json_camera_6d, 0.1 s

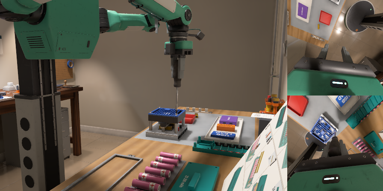R 125 -76 905, 0 99 16, 49 14 -86, 29. L 95 -326 1240, 0 99 14, -98 -2 17, 45. Base. Camera 309, -1 -99 -15
{"right": {"position": [0.125, -0.076, 0.905], "rotation": [0.874, -0.080, 0.479, 0.486, 0.141, -0.863], "gripper": 0.029}, "left": {"position": [0.095, -0.326, 1.240], "rotation": [-0.175, 0.143, -0.974, -0.985, -0.021, 0.173], "gripper": 0.045}, "base": [0.000, 0.000, 0.000]}

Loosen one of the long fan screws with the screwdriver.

{"right": {"position": [0.125, -0.079, 0.904], "rotation": [0.876, -0.075, 0.477, 0.483, 0.139, -0.864], "gripper": 0.000}, "left": {"position": [0.095, -0.325, 1.241], "rotation": [-0.174, 0.142, -0.974, -0.985, -0.022, 0.173], "gripper": 0.045}, "base": [0.000, 0.000, 0.000]}
